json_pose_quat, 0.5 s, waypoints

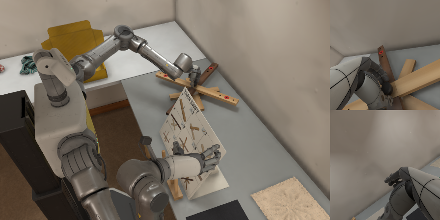R 422 -369 456, 53 73 -43, 81 -59 0, 104, tips 9 -10 133, 25 112 135, 7 113 135, -11 113 131. L 732 337 89, 1 -2 -100, -71 -70 1, 36, tips 14 -24 134, 26 -77 135, 7 -77 135, -11 -44 71. Base. Camera 193 -866 1125, 20 70 -69, 94 -33 -6
{"right": {"position": [0.422, -0.369, 0.456], "rotation": [0.243, -0.753, -0.383, -0.478], "gripper": 0.104, "thumb": [0.009, -0.010, 0.133], "index": [0.025, 0.112, 0.135], "middle": [0.007, 0.113, 0.135], "ring": [-0.011, 0.113, 0.131]}, "left": {"position": [0.732, 0.337, 0.089], "rotation": [0.008, 0.922, -0.387, 0.007], "gripper": 0.036, "thumb": [0.014, -0.024, 0.134], "index": [0.026, -0.077, 0.135], "middle": [0.007, -0.077, 0.135], "ring": [-0.011, -0.044, 0.071]}, "base": [0.000, 0.000, 0.000]}

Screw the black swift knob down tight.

{"right": {"position": [0.423, -0.370, 0.456], "rotation": [0.243, -0.754, -0.382, -0.476]}, "left": {"position": [0.733, 0.337, 0.090], "rotation": [0.000, 0.997, 0.081, -0.001], "thumb": [0.014, -0.025, 0.135], "index": [0.026, -0.078, 0.135]}, "base": [0.000, 0.000, 0.001]}
